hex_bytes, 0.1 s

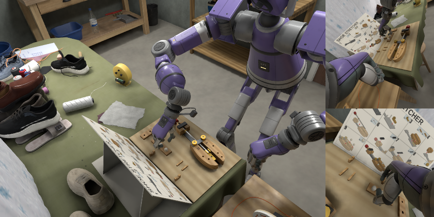R -52 800 636, 0 100 0, -76 0 -65, 16, tips 17 24 106, 17 67 108, 6 44 74, -10 40 66. L 274 724 481, 0 100 0, 100 0 -4, 0, tips 15 -42 124, 22 -51 126, 4 -50 125, -12 -51 122. Base. Camera 1595, -5 68 73, 100 8 0

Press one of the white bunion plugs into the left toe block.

80080285C800800800DED8008237F180F7CC7FB80D8007F08008007E5800800800800800800FFF800800800800800800800800800800800800800800800
